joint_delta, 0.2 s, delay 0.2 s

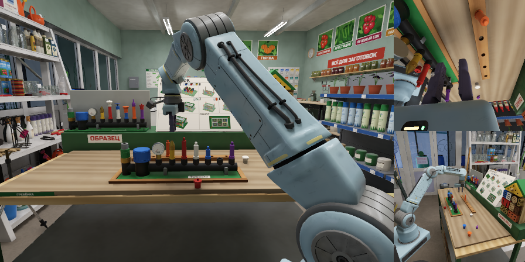R joints 2 40 -28 68 -10 92 84, 632 -175 159, -1 0 -100, 64 -77 0, 23. Torso joints 448. Base. Camera 42 324 288, 67 -72 -18, -73 -69 0

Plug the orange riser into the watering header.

R563631531281475601417500 B500500500
